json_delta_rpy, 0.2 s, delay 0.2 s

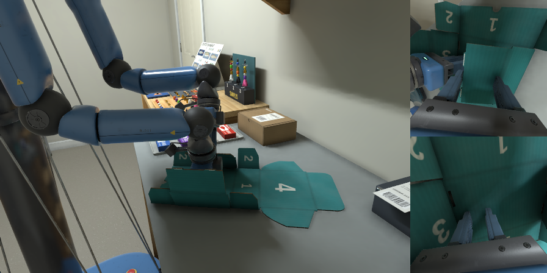R 442 -125 19, 5 20 -98, 22 95 21, 30. L 456 -34 99, -6 -44 -90, 22 87 -44, 64. Base. Camera 436 -778 449, 1 93 -38, 100 -4 -6

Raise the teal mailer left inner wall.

{"left": {"position": {"x": 9.2, "y": 40.5, "z": 0.9}, "rotation": {"roll": 2.8, "pitch": -1.1, "yaw": 0.2}}}
